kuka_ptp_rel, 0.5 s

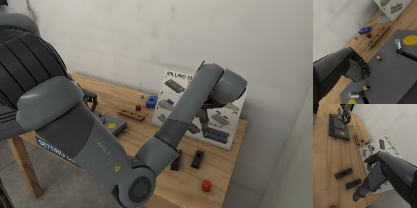R joints 19 20 2 107 55 -101 -47, 541 -217 221, 1 0 -100, 34 94 0, 96, tips 17 -13 122, 29 106 123, 6 107 125, -18 107 121. L joints -8 93 -56 120 -19 -32 112, 370 367 68, 1 1 -100, -99 -11 -1, 2, tips 16 -36 124, 24 -53 125, 6 -57 125, -14 -43 57. Torso joints 857. Base. Camera 46 -587 637, 55 68 -49, 78 -63 2

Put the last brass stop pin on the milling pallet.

R: PTP_REL {A1 -0.15, A2 -0.06, A3 -0.17, A4 -0.30, A5 -0.17, A6 0.36, A7 -0.28}
L: PTP_REL {A1 2.13, A2 -2.14, A3 -2.74, A4 -2.29, A5 -1.40, A6 0.12, A7 0.55}
L: GRIP(0.5)
SET_torso({t1 3.0})
